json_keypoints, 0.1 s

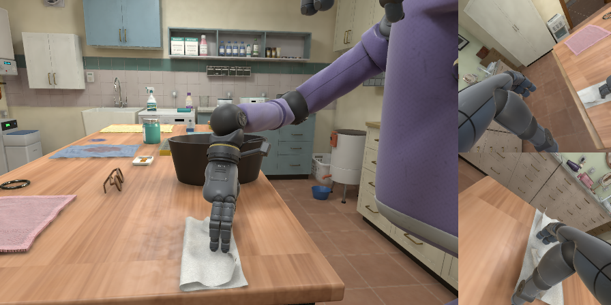R 453 -271 18, -5 -11 -99, 54 83 -12, 83, tips 17 -10 104, 26 105 101, 7 105 101. L 411 -50 354, 0 0 -100, -100 0 0, 83, tips 17 11 104, 26 -92 107, 7 -92 107. Camera 647 181 274, -39 -89 -23, -92 40 2
{"right": {"points": [459.1, -258.7, 136.8, 424.7, -314.1, 23.8, 480.5, -228.8, 11.6], "thumb": [16.5, -10.2, 104.3], "index": [26.3, 105.2, 101.3], "middle": [7.2, 105.1, 101.3]}, "left": {"points": [411.5, -49.9, 474.4, 359.8, -49.7, 354.6, 462.4, -49.6, 354.2], "thumb": [16.8, 10.8, 104.2], "index": [26.3, -91.8, 106.5], "middle": [7.2, -91.8, 106.5]}}

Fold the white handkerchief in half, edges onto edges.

{"right": {"points": [457.4, -260.9, 137.3, 422.9, -316.6, 24.4, 478.8, -231.4, 12.0], "thumb": [16.4, -10.8, 104.8], "index": [26.3, 109.4, 99.4], "middle": [7.2, 92.9, 106.4]}, "left": {"points": [411.0, -49.7, 474.7, 359.4, -49.7, 354.8, 462.0, -49.6, 354.6]}}
